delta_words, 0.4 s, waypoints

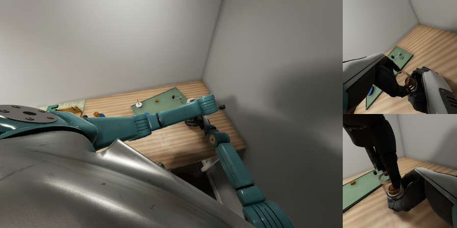R 120 580 383, -71 58 41, 51 0 86, 48, tips 15 12 125, 21 73 125, 4 78 125. L 114 520 385, 1 100 1, 35 0 -94, 31, tips 15 -15 124, 15 -78 126, 7 -43 74. Base. Head 30 54. Camera 605, 0 81 59, 100 0 0

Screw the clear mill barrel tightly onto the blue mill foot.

R right 0 tipaway 0 close 15t501531494i498478494m500491498 L left 1 down 2 near 1 ccw 10 tipleft 1 close 18t500491499i501510499m500500499 B500500500 E500500
